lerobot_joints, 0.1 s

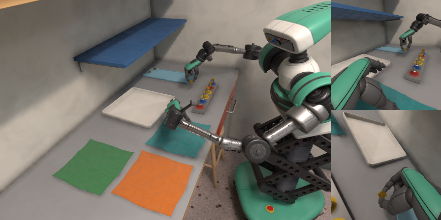R joints 27 73 -4 118 66 -72 22, 522 -343 91, 0 1 -100, 99 13 0, 7, tips 15 31 124, 16 60 125, 7 45 63, -10 43 56, -22 42 51. L joints 65 17 -23 68 96 -88 -27, 581 34 115, -40 -54 -74, -45 82 -35, 96, tips 15 12 123, 21 -106 124, 4 -106 125, -12 -107 122, -28 -104 102. Torso joints 152. Base. Camera 606 964 760, 5 -83 -56, -100 -3 -5
{"right_j1.pos": 27.5, "right_j2.pos": 73.1, "right_j3.pos": -3.8, "right_j4.pos": 117.9, "right_j5.pos": 66.5, "right_j6.pos": -71.6, "right_j7.pos": 22.1, "right_grip.pos": 7, "right_thumb_x.pos": 15.3, "right_thumb_y.pos": 30.7, "right_thumb_z.pos": 123.7, "right_index_x.pos": 15.8, "right_index_y.pos": 59.6, "right_index_z.pos": 124.8, "right_middle_x.pos": 6.9, "right_middle_y.pos": 44.9, "right_middle_z.pos": 62.5, "right_ring_x.pos": -9.9, "right_ring_y.pos": 43.0, "right_ring_z.pos": 55.7, "right_little_x.pos": -21.8, "right_little_y.pos": 41.9, "right_little_z.pos": 50.5, "left_j1.pos": 64.9, "left_j2.pos": 17.0, "left_j3.pos": -23.4, "left_j4.pos": 68.1, "left_j5.pos": 95.6, "left_j6.pos": -87.6, "left_j7.pos": -27.4, "left_grip.pos": 100, "left_thumb_x.pos": 15.1, "left_thumb_y.pos": 12.1, "left_thumb_z.pos": 123.1, "left_index_x.pos": 21.1, "left_index_y.pos": -105.7, "left_index_z.pos": 124.2, "left_middle_x.pos": 4.0, "left_middle_y.pos": -106.2, "left_middle_z.pos": 125.3, "left_ring_x.pos": -12.5, "left_ring_y.pos": -106.9, "left_ring_z.pos": 121.5, "left_little_x.pos": -28.1, "left_little_y.pos": -104.4, "left_little_z.pos": 102.2, "t1.pos": 151.6, "forward.pos": 0.0, "left.pos": 0.0, "turn_left.pos": 0.0}

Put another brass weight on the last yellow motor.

{"right_j1.pos": 20.3, "right_j2.pos": 75.3, "right_j3.pos": 2.0, "right_j4.pos": 125.3, "right_j5.pos": 67.5, "right_j6.pos": -71.1, "right_j7.pos": 25.3, "right_grip.pos": 0, "right_thumb_x.pos": 16.2, "right_thumb_y.pos": 43.5, "right_thumb_z.pos": 120.3, "right_index_x.pos": 17.6, "right_index_y.pos": 47.7, "right_index_z.pos": 120.6, "right_middle_x.pos": 6.8, "right_middle_y.pos": 44.9, "right_middle_z.pos": 62.4, "right_ring_x.pos": -10.0, "right_ring_y.pos": 43.2, "right_ring_z.pos": 55.5, "right_little_x.pos": -21.5, "right_little_y.pos": 42.0, "right_little_z.pos": 50.4, "left_j1.pos": 64.8, "left_j2.pos": 17.0, "left_j3.pos": -23.4, "left_j4.pos": 68.2, "left_j5.pos": 95.6, "left_j6.pos": -87.6, "left_j7.pos": -27.4, "left_grip.pos": 100, "left_thumb_x.pos": 15.1, "left_thumb_y.pos": 12.1, "left_thumb_z.pos": 123.1, "left_index_x.pos": 21.1, "left_index_y.pos": -105.7, "left_index_z.pos": 124.2, "left_middle_x.pos": 4.0, "left_middle_y.pos": -106.2, "left_middle_z.pos": 125.3, "left_ring_x.pos": -12.5, "left_ring_y.pos": -106.9, "left_ring_z.pos": 121.5, "left_little_x.pos": -28.1, "left_little_y.pos": -104.4, "left_little_z.pos": 102.2, "t1.pos": 151.6, "forward.pos": 0.0, "left.pos": 0.1, "turn_left.pos": 0.0}
